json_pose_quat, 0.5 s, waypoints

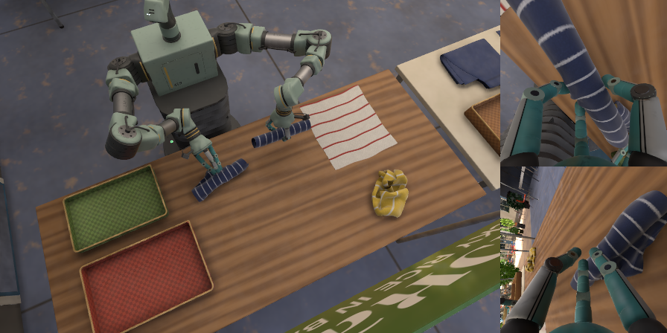R 475 -33 101, 82 20 -54, -52 -14 -84, 16, tips 0 -13 152, 12 12 156, -15 8 155. L 445 275 136, 3 0 -100, 100 0 3, 45, tips 0 39 148, 19 -18 145, -19 -18 144. Base. Camera 927 -88 1203, -34 16 -93, 41 91 1
{"right": {"position": [0.475, -0.033, 0.101], "rotation": [0.376, -0.692, 0.539, -0.297], "gripper": 0.016, "thumb": [0.000, -0.013, 0.152], "index": [0.012, 0.012, 0.156], "middle": [-0.015, 0.008, 0.155]}, "left": {"position": [0.445, 0.275, 0.136], "rotation": [0.013, 0.707, 0.707, 0.012], "gripper": 0.045, "thumb": [0.000, 0.039, 0.148], "index": [0.019, -0.018, 0.145], "middle": [-0.019, -0.018, 0.144]}, "base": [0.000, 0.000, 0.000]}

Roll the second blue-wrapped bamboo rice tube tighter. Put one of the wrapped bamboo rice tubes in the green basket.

{"right": {"position": [0.478, -0.034, 0.076], "rotation": [0.423, -0.664, 0.518, -0.334], "gripper": 0.019, "thumb": [0.000, -0.018, 0.150], "index": [0.012, 0.012, 0.155]}, "left": {"position": [0.445, 0.274, 0.137], "gripper": 0.031, "thumb": [0.000, 0.019, 0.142], "index": [0.011, -0.007, 0.140], "middle": [-0.011, -0.006, 0.140]}}
